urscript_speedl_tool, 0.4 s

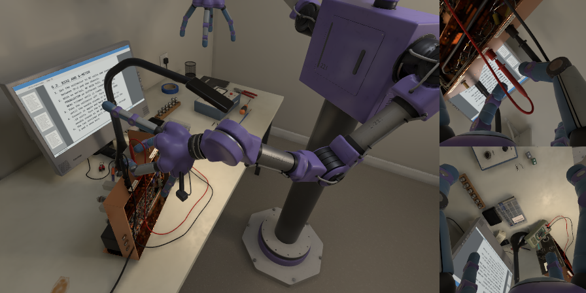R -30 304 1110, 0 100 0, -6 0 -100, 195, tips 0 -110 179, 109 0 179, 0 109 179, -109 0 179. L -193 440 476, -88 40 23, -25 0 -97, 32, tips 0 26 179, 146 0 157, 0 -26 179, -144 0 159. Camera 1526, 4 64 77, 100 -7 0

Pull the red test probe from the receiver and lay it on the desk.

speedl(in_tool([0.000, 0.000, 0.000, 0.00, 0.00, 0.00]), a=5) # right
rq_move(0) # right
set_thumb([0.000, 0.000, 0.000]) # right
set_index([0.000, 0.000, 0.000]) # right
set_middle([0.000, 0.000, 0.000]) # right
set_ring([0.000, 0.000, 0.000]) # right
speedl(in_tool([0.000, 0.000, 0.000, 0.00, 0.00, 0.00]), a=5) # left
rq_move(230) # left
set_thumb([0.000, -0.019, 0.002]) # left
set_index([0.000, 0.000, 0.000]) # left
set_middle([0.000, 0.017, 0.001]) # left
set_ring([0.000, 0.000, 0.000]) # left
